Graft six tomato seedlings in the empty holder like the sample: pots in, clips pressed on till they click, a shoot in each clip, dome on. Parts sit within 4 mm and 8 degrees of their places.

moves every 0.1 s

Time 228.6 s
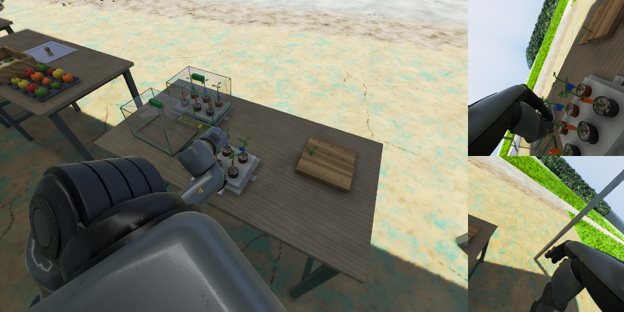C550 R637531243501600500578499562096t517487622i529606623m506607625r482607621e598532153 L482635374475585547442526423000t517461623i524445625m506456572r487460565e428611261 E552550

hold
L499501500500500498500e494497501
L498502501501500496500e491494500
L498502501501500495500e491494499
L498502501501500495500e493495499
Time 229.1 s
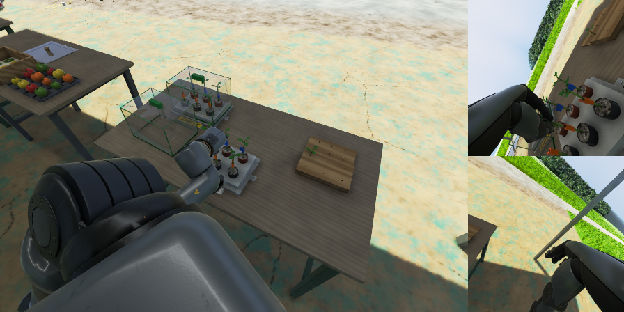C550 R637531243501600500578499562096t517487622i529606623m506607625r482607621e598532153 L482636374480585548444530423000t517461623i524445625m506456572r487460565e426609261 E552550

L499503502
L499504504
L500505505
L500505504
L500505501
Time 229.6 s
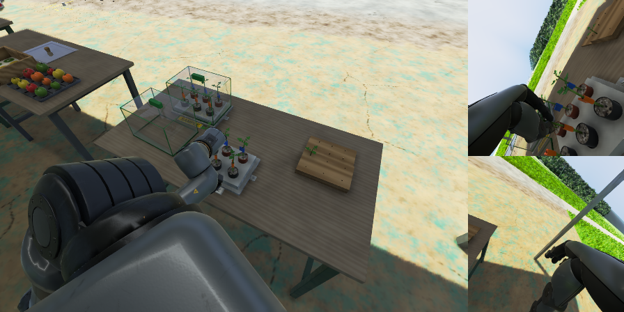C550 R637531243501600500578499562096t517487622i529606623m506607625r482607621e598532153 L482638376481586548444531423000t517461623i524445625m506456572r487460565e425609262 E552550

L500505499
L500505499
L500505499
hold
hold
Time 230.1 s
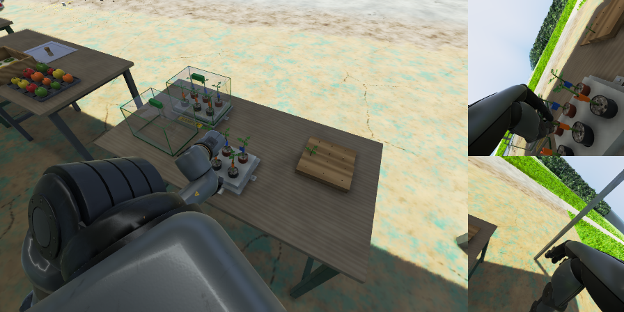C550 R637531243501600500578499562096t517487622i529606623m506607625r482607621e598532153 L482640375481586548444531423000t517461623i524445625m506456572r487460565e426610261 E552550

hold
Lt500499500i500501500
Lt500501500i500501500
Li500499500
Lt500502500i500498500
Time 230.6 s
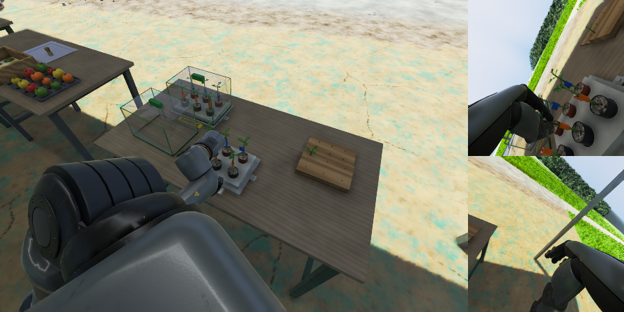C550 R637531243501600500578499562096t517487622i529606623m506607625r482607621e598532153 L482640375481586548444531423000t517462624i524445625m506456572r487460565e426610261 E552550

Lt500502500i500497500
Lt500503500i500497500
Lt500508500i501492500m500500501r500500501
Lt500510500i501490500m500500502
Lr500500502
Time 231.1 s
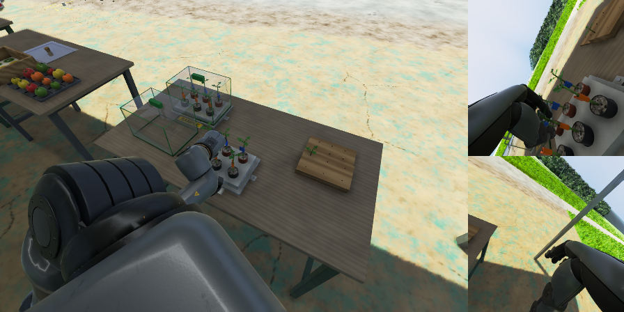C550 R637531243501600500578499562096t517487622i529606623m506607625r482607621e598532153 L482640375481586548444531423009t517471624i525435625m506456573r487460566e426609261 E552550

Lt500505500m500500502
hold
hold
hold
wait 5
L501496498
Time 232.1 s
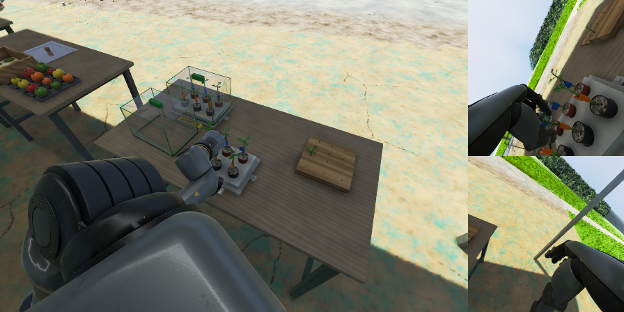C550 R637531243501600500578499562096t517487622i529606623m506607625r482607621e598532153 L482640375481586548444531423013t517474624i525433625m506456575r487460567e426610261 E552550

L502489494
L504482490
L505478487
L508475490
L514471497500501500500
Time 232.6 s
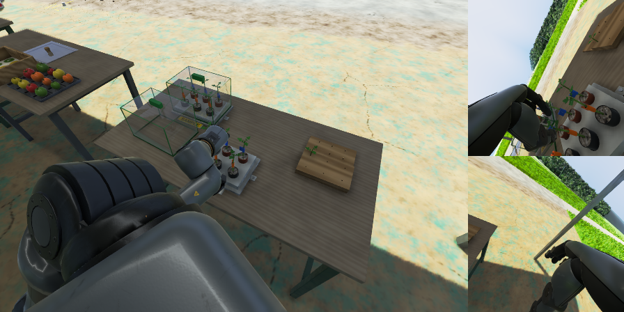C550 R637531243501600501578499562096t517487622i529606623m506607625r482607621e598532153 L485629371481586548444531423013t517474624i525433625m506456575r487460567e425608260 E552550

L526476504500505500500
L541488507500510501500e504509537
L550499508500512502500e510511540
L553507508500511502500e517512537
L553511508500510501500
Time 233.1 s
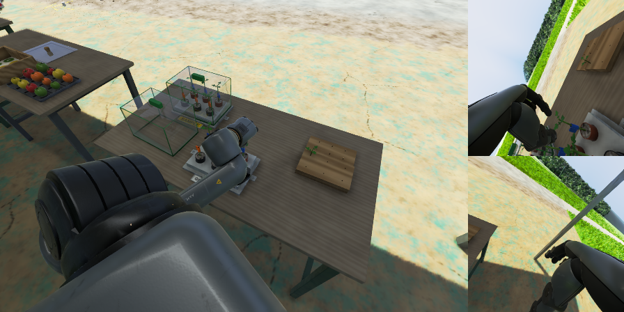C550 R637531243501600500578499562096t517487622i529606623m506607625r482607621e598532153 L509626374488585551431530434013t517474624i525433625m506456575r487460567e429614277 E552550

L552512508500510501500
L552512508500511500500
L552512508500510500500
L552513508500510501500
L552513507500510501500
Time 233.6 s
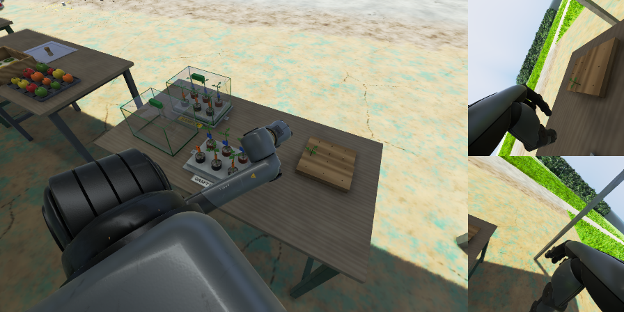C550 R637531243501600500578499562096t517487622i529606623m506607625r482607621e598532153 L537633378495585553419528448013t517474624i525433625m506456575r487460567e445618293 E552550

L552512507500510500500
L552512508500510500500
L552513508500511501500
L551515508500512501500
L547518507500511500500
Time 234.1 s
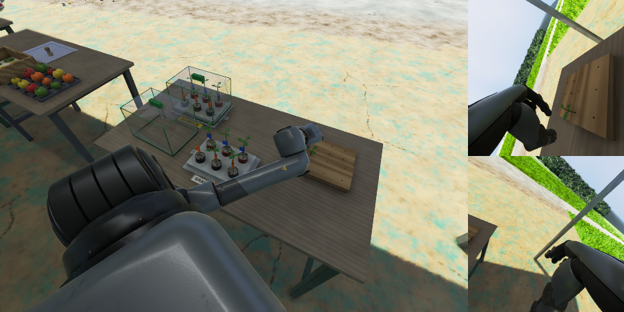C550 R637531243501600500578499562096t517487622i529606623m506607625r482607621e598532153 L565640383504585553410526465013t517474624i525433625m506456575r487460567e462618307 E552550

L542521506500509500500
L532522504500506500500
L518520502
L506514500500502499500
L501507499
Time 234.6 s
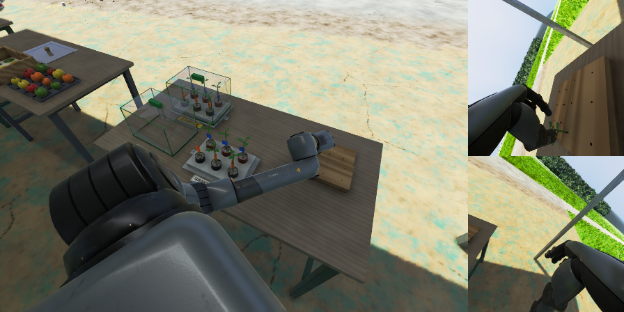C550 R637531243501600500578499562096t517487622i529606623m506607625r482607621e598532153 L577650384508585553407526472013t517474624i525433625m506456575r487460567e473616310 E552550

L499502500
hold
hold
hold
L499505504
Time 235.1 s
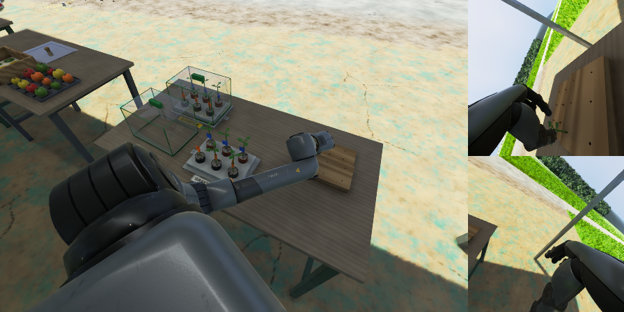C550 R637531243501600500578499562096t517487622i529606623m506607625r482607621e598532153 L577650384508585553407526472013t517474624i525433625m506456575r487460567e473616310 E552550

L499510507
L500513509
L501513509
L502513508
L501513508
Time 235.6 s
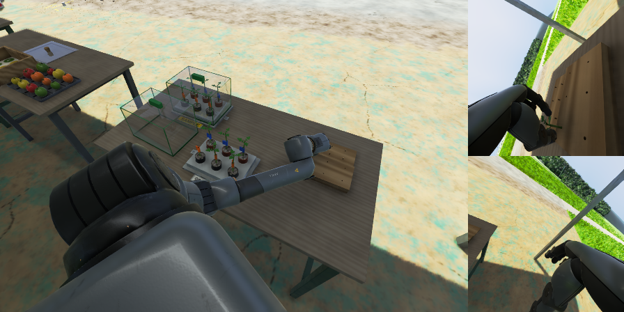C550 R637531243501600500578499562096t517487622i529606623m506607625r482607621e598532153 L577657389508585553407526472013t517474624i525433625m506456575r487460567e476615311 E552550

L501512507
L501510506
hold
L500502501
hold
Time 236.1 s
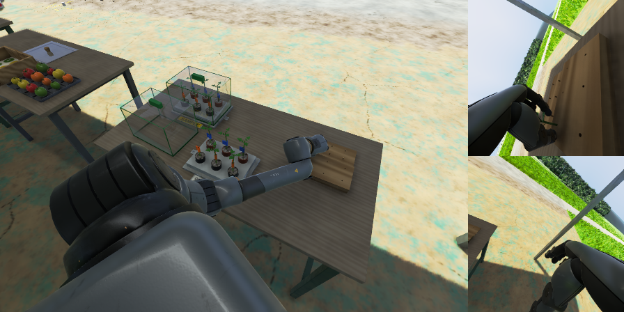C550 R637531243501600500578499562096t517487622i529606623m506607625r482607621e598532153 L578661391508585552407526472013t517474624i525433625m506456575r487460567e478615312 E552550

hold
Lt500497500i500504500
Lt500494500i499506500
Li499506500
Lt500495500i499507500
Lt500496500i499507500
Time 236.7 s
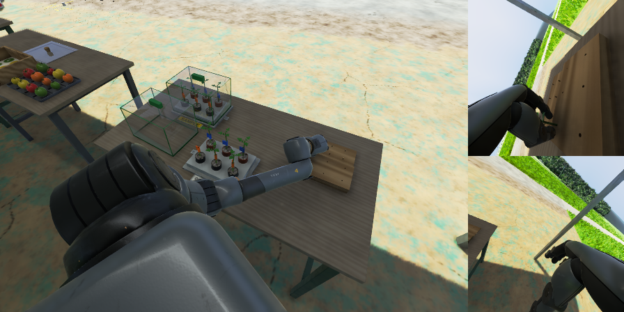C550 R637531243501600500578499562096t517487622i529606623m506607625r482607621e598532153 L578661391508585553408526472003t517468624i525440625m506456575r487460567e478615312 E552550

Lt500496500i499507500
Lt500496500i499507499
Lt500495500i500506499
Lt500495500
Lt500499499i500502499
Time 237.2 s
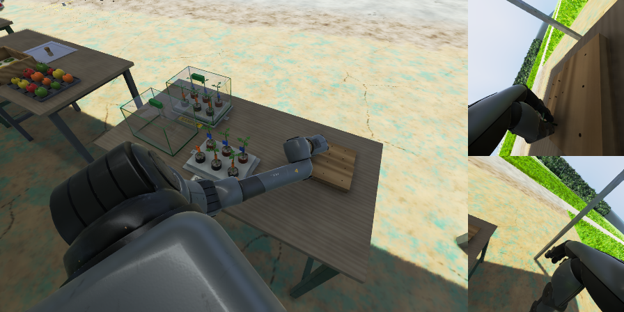C550 R637531243501600500578499562096t517487622i529606623m506607625r482607621e598532153 L578661391508585553407526472000t517463624i524447625m506456575r487460567e478615312 E552550

Lt501499499i500502499m500500499r500500499
Lm500500498r500500498
hold
L499499500m500500498
L500493500
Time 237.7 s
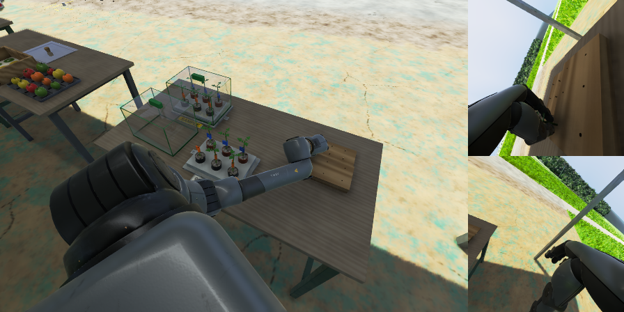C550 R637531243501600500578499562096t517487622i529606623m506607625r482607621e598532153 L578660391508585553407526472000t517464623i524448625m506456572r487460565e478615312 E552550

L500487500
L500483500
L499480500t500498500
L499473500500499500500
L498466500500498500500
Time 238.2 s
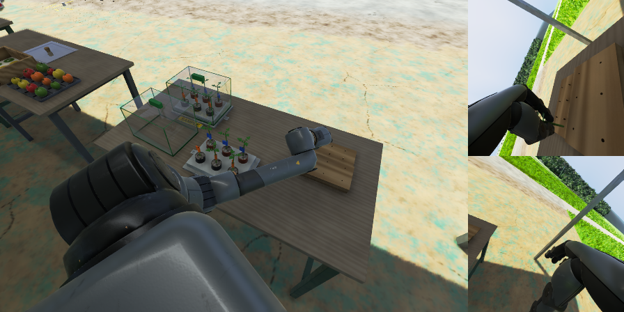C550 R637531243501600500578499562096t517487622i529606623m506607625r482607621e598532153 L578651391508585553408526472000t517464624i524448625m506456572r487460565e475614314 E552550

L491457500500497500500
L482453499500495501500
L471458497500492501500
L461466497500489500500
L453476497500488500500
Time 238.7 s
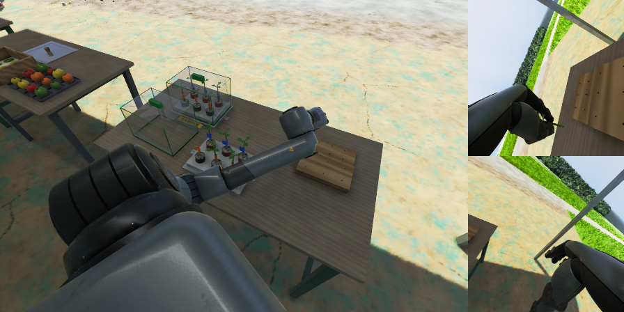C550 R637531243501600500578499562096t517487622i529606623m506607625r482607621e598532153 L563627390500585553413526459000t517464624i524448625m506456572r487460565e467614315 E552550

L448485497500488500500
L446491496500488500500e467504484
L445493496500488501500
L445494496500489501500
L445494497500489501500
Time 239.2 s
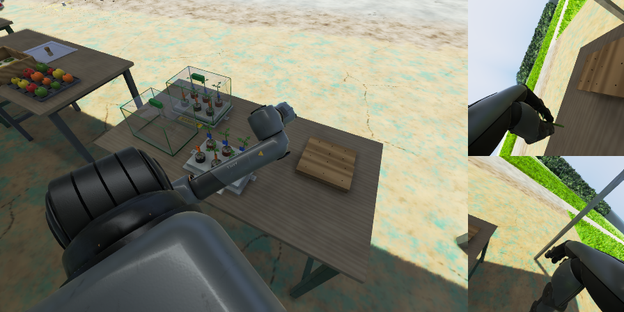C550 R637531243501600500578499562096t517487622i529606623m506607625r482607621e598532153 L534622388490585552423526442000t517464624i524448625m506456572r487460565e450616306 E552550

L445494497500488501500
L446494496500488500500
L446494496500489500500
L445494496500489501500
L445494497500488501500
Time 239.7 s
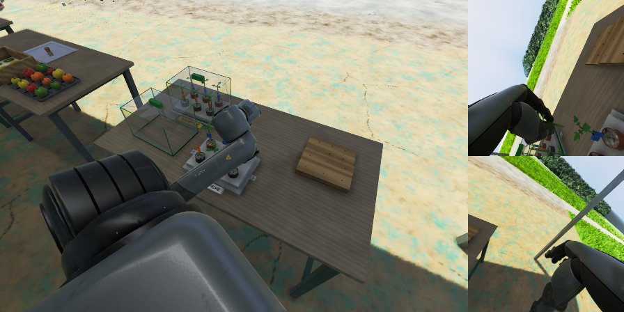C550 R637531243501600500578499562096t517487622i529606623m506607625r482607621e598532153 L507619386480585549435526429000t517464624i524448625m506456572r487460565e435614293 E552550

L446494497500488501500
L446495496500488500500
L446498496500488500500
L448506497500488501500e485492473
L452516497500487501500e491494472
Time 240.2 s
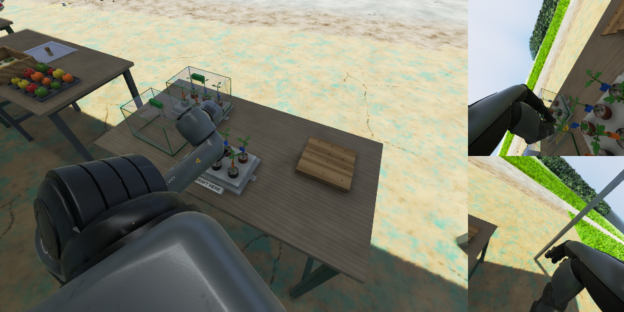C550 R637531243501600500578499562096t517487622i529606623m506607625r482607621e598532153 L475619384469585543454526415000t517464624i524448625m506456572r487460565e426611278 E552550

L464529498500490500500e498498473
L478537498500494500500
L489533499500497501500
L497523500
L500512500
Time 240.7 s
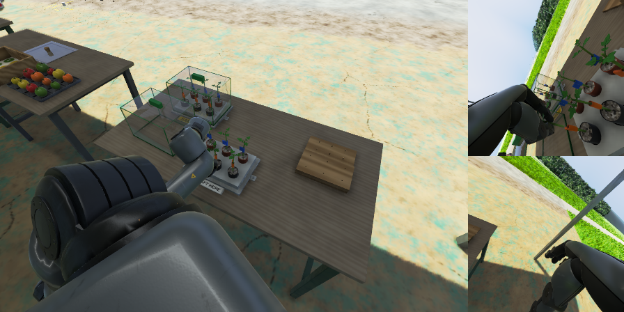C550 R637531243501600500578499562096t517487622i529606623m506607625r482607621e598532153 L466634383465585540461526412000t517464624i524448625m506456572r487460565e426611268 E552550

hold
hold
hold
L499501501500499499500
L499502501501499498500
L499502501501500497500
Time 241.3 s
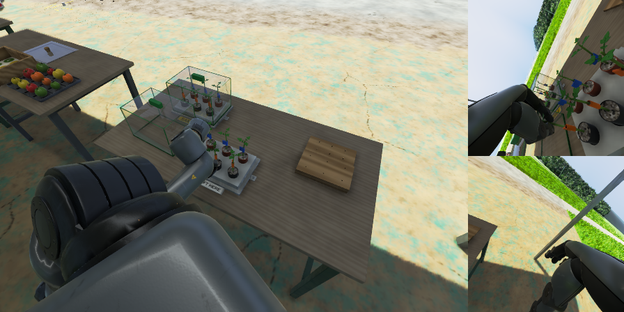C550 R637531243501600500578499562096t517487622i529606623m506607625r482607621e598532153 L466635383466585540462527412000t517464624i524448625m506456572r487460565e427611267 E552550

L499503501501500497500
L498504502
L498504503
L499504504
L499505504
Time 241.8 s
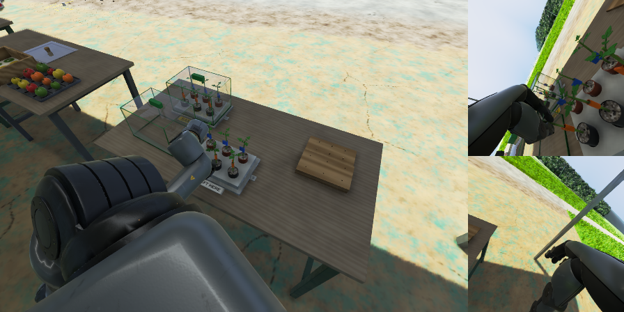C550 R637531243501600500578499562096t517487622i529606623m506607625r482607621e598532153 L466637385468585541463528412000t517464624i524448625m506456572r487460565e428612267 E552550

L499505502
L500505500
L501505499
L501505499
hold
